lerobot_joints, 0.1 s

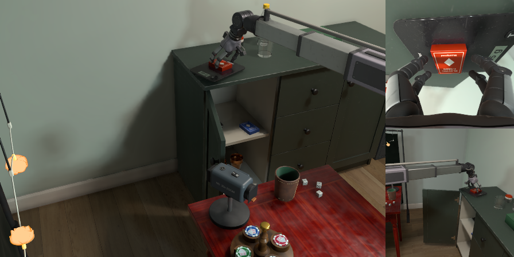R joints 57 189 205 2 -63 -95, 595 -820 876, 28 -36 -89, 79 61 0, 83, tips 18 -50 147, 18 50 146, -18 49 146, -18 -49 147. Torso joints 765. Camera 822 876 1638, -4 -83 -56, -100 5 -1
{"j1.pos": 56.9, "j2.pos": 188.5, "j3.pos": 205.5, "j4.pos": 2.3, "j5.pos": -63.3, "j6.pos": -94.9, "grip.pos": 66, "thumb_x.pos": 18.4, "thumb_y.pos": -49.7, "thumb_z.pos": 146.6, "index_x.pos": 18.4, "index_y.pos": 49.7, "index_z.pos": 146.1, "middle_x.pos": -18.4, "middle_y.pos": 48.8, "middle_z.pos": 146.3, "ring_x.pos": -18.4, "ring_y.pos": -48.9, "ring_z.pos": 146.6, "t1.pos": 765.4}

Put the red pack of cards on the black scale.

{"j1.pos": 57.1, "j2.pos": 156.7, "j3.pos": 173.5, "j4.pos": 2.9, "j5.pos": -55.9, "j6.pos": -95.5, "grip.pos": 66, "thumb_x.pos": 18.4, "thumb_y.pos": -49.6, "thumb_z.pos": 146.7, "index_x.pos": 18.4, "index_y.pos": 50.0, "index_z.pos": 146.1, "middle_x.pos": -18.4, "middle_y.pos": 49.2, "middle_z.pos": 146.3, "ring_x.pos": -18.4, "ring_y.pos": -49.5, "ring_z.pos": 146.6, "t1.pos": 765.4}
